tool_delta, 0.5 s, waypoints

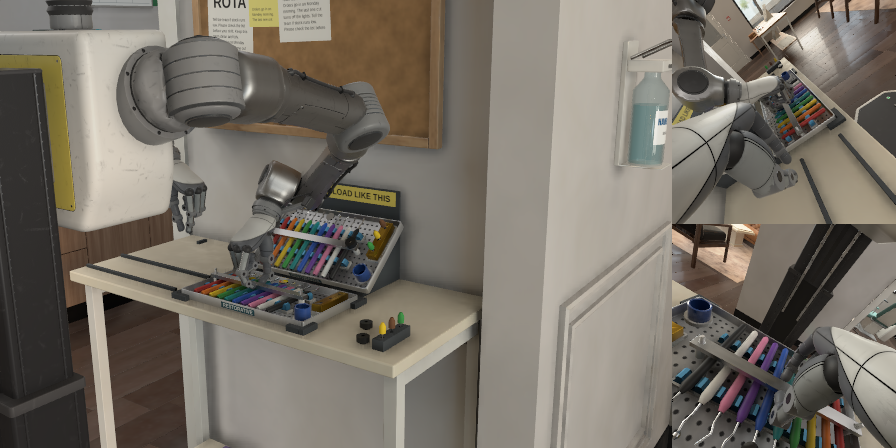R -171 517 1500, 6 99 -10, -62 -5 -79, 6, tips 17 35 122, 19 66 124, 7 48 68, -12 47 60. L -343 428 1655, 1 100 0, -81 0 59, 4, tips 16 -35 134, 17 -61 136, 7 -49 68, -11 -47 61. Camera 545, 0 25 97, 100 1 0

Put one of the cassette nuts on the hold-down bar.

R501500497500500500505t499496500i499505500m500498509r500499506 L500500500500500500501t500500500i500501499r500500500
